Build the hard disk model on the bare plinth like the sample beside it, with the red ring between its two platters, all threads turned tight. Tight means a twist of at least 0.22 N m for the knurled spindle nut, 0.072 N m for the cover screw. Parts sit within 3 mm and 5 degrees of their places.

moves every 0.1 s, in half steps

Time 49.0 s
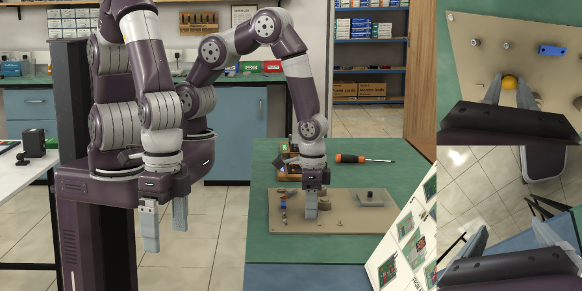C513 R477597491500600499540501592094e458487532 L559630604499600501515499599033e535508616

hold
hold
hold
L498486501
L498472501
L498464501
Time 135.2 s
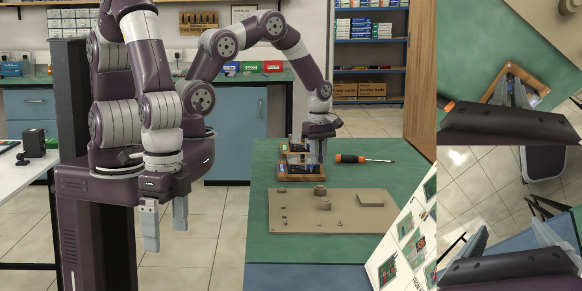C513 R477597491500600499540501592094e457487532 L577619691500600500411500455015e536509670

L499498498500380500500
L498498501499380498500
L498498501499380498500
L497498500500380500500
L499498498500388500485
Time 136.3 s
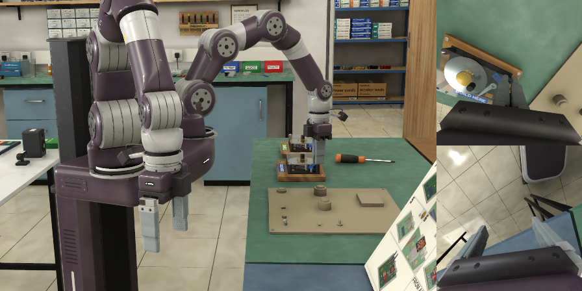C513 R477597491500600499540501592094e457487532 L577619691499600500522500402008e536510670

L499498498500600500500
L499498498500620500500
L499498498500620500500
L499498498500618500500
L498498501500620500500
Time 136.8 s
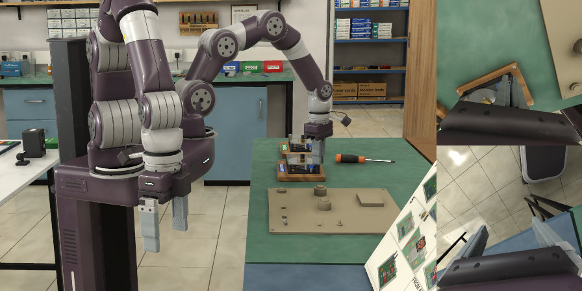C513 R477597491500600499540501592094e457487532 L577619691499600500428500430008e536510670

L498498501500622500500
L500498500500620500500
L500498500500618500500
L500498500500620500500
L500498500500622500500
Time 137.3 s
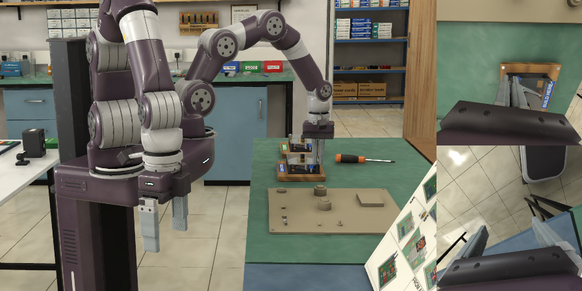C513 R477597491500600499540501592094e457487532 L577619691500600500406500534008e536509670

L501498502500620500500
L501498502500620500500
L503498500502620499500
L503498500502620499500
L502498499502618499500
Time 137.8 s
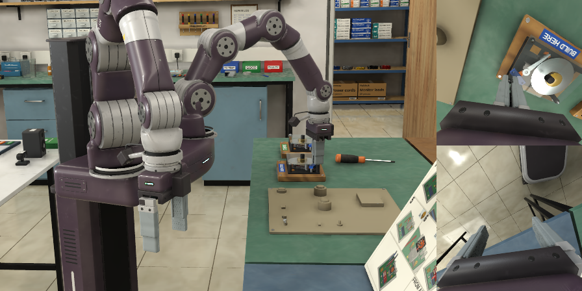C513 R477597491500600499540501592094e457487532 L577619691499600500490500599008e536510670

L502498499500620500500
L502498499500622500500
L502498499500622500500
L502498499502620499500
L502498499500620497500
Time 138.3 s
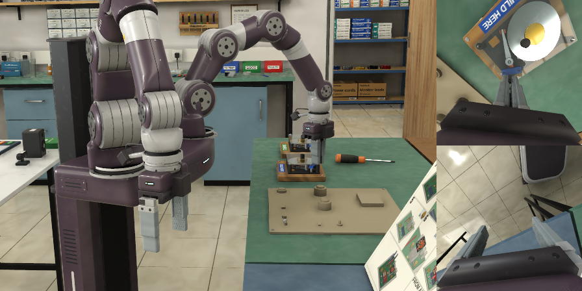C513 R477597491500600499540501592094e457487532 L577619691499600500585501553008e536510670

L500498497499620498500
L500498497500618500500
L500498497500622500500
L500498497500622500500
L500498497500612500500
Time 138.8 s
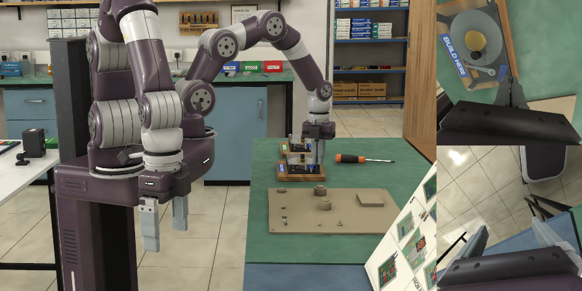C513 R477597491500600499540501592094e457487532 L577619691499600500584501447008e536510670

L500498497500570500500
hold
L499498498499504498500
hold
hold
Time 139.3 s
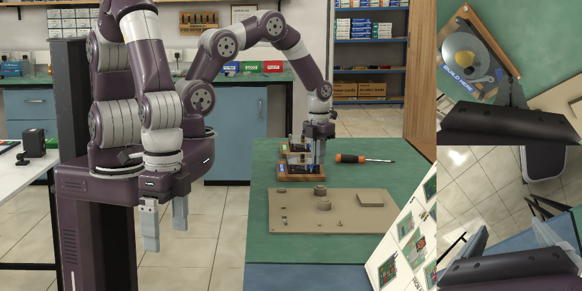C513 R477597491500600499540501592094e457487532 L577619691500600500564500423008e536510670

L499498498500498500510
L499498498500498500507
hold
hold
L497498500500492500500
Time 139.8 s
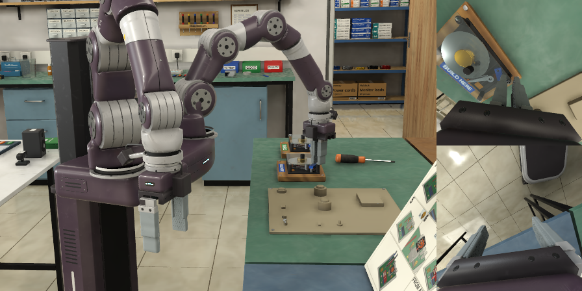C513 R477597491500600499540501592094e457487532 L578619691500600500564500423015e536510670

L497498500500454500500
L499498498500412500500
L499498498499392498500
L498498501499386498500
L498498501500386500500
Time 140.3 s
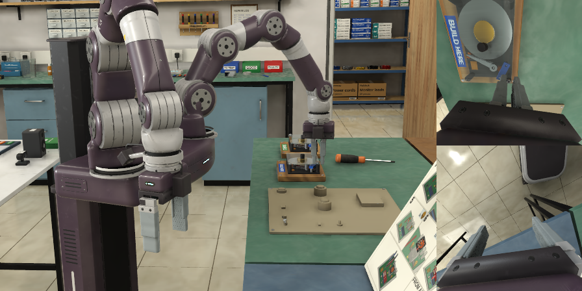C513 R477597491500600499540501592094e457487532 L577619691500600500599500488015e536509670

L497498500500388500500
L497498500500388500500
L498498501500388500500
L500498500500386500500
L499498498500386500500
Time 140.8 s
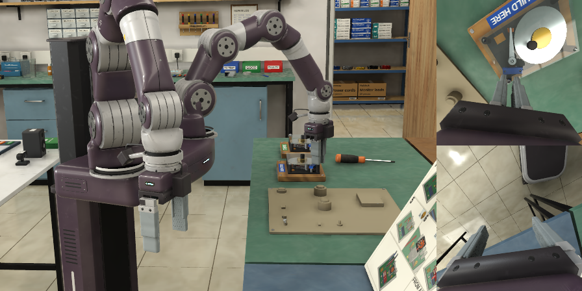C513 R477597491500600499540501592094e457487532 L577619691500600500568500573015e536510670

L497498500499388498500
L497498500499386498500
L498498501500388500500
L500498500500388500500
L499500498499388498500
